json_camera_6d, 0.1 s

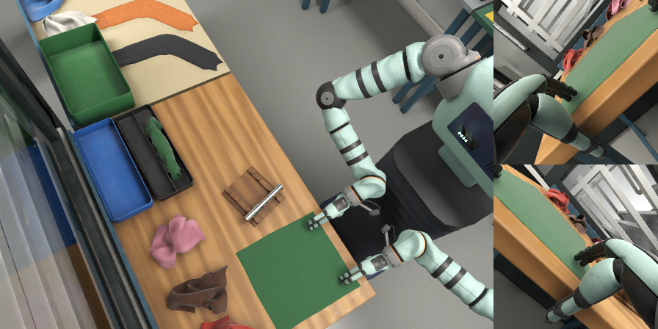R 232 182 1196, -44 54 71, -75 20 -62, 80, tips 13 -7 104, 18 85 106, 3 85 105. L 318 330 1141, -45 54 72, 76 -20 62, 80, tips 12 7 104, 18 -86 105, 3 -86 106. Base. Camera 1938, 8 -40 -91
{"right": {"position": [0.232, 0.182, 1.196], "rotation": [0.484, 0.816, -0.317, -0.753, 0.204, -0.625], "gripper": 0.080, "thumb": [0.013, -0.007, 0.104], "index": [0.018, 0.085, 0.106], "middle": [0.003, 0.085, 0.105]}, "left": {"position": [0.318, 0.330, 1.141], "rotation": [-0.479, -0.818, 0.318, 0.756, -0.201, 0.622], "gripper": 0.080, "thumb": [0.012, 0.007, 0.104], "index": [0.018, -0.086, 0.105], "middle": [0.003, -0.086, 0.106]}, "base": [0.000, 0.000, 0.000]}

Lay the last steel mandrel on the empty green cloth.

{"right": {"position": [0.231, 0.183, 1.199], "rotation": [0.484, 0.816, -0.317, -0.753, 0.204, -0.625], "gripper": 0.079, "thumb": [0.013, -0.006, 0.105], "index": [0.018, 0.085, 0.106], "middle": [0.003, 0.085, 0.105]}, "left": {"position": [0.318, 0.331, 1.144], "rotation": [-0.479, -0.819, 0.317, 0.756, -0.201, 0.622], "gripper": 0.080, "thumb": [0.013, 0.006, 0.105], "index": [0.018, -0.086, 0.105], "middle": [0.004, -0.086, 0.106]}, "base": [0.000, 0.000, 0.000]}
